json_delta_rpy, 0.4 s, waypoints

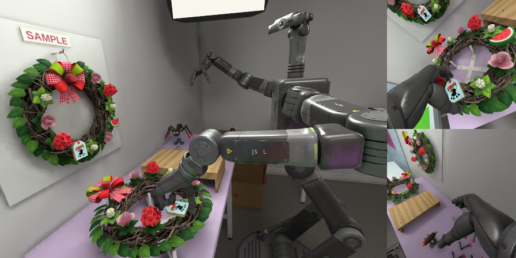R 499 -290 377, -21 43 -88, 90 43 0, 96, tips 15 -12 123, 21 106 124, 4 106 125, -13 107 122, -28 104 102. L 368 525 59, 0 0 -100, -100 2 0, 76, tips 15 -1 124, 24 -92 126, 6 -92 125, -10 -40 62, -21 -39 56. Base. Camera 170 911 404, 31 -91 -27, -95 -30 -7

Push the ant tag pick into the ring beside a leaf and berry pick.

{"right": {"position": {"x": -1.0, "y": -0.9, "z": 0.2}, "rotation": {"roll": -0.2, "pitch": 0.0, "yaw": -0.1}}, "left": {"position": {"x": 0.3, "y": 0.0, "z": 17.8}, "rotation": {"roll": 0.1, "pitch": 0.1, "yaw": -0.2}, "thumb": {"thumb_x": 0.1, "thumb_y": 0.5, "thumb_z": 0.0}, "index": {"index_x": 0.0, "index_y": -0.3, "index_z": 0.0}, "middle": {"middle_x": -0.1, "middle_y": 0.2, "middle_z": 0.0}, "ring": {"ring_x": 0.0, "ring_y": 0.1, "ring_z": 3.1}, "little": {"little_x": -0.1, "little_y": -0.2, "little_z": 3.2}}, "base": {"forward": 0.4, "left": 0.3, "turn_left": 0.0}}
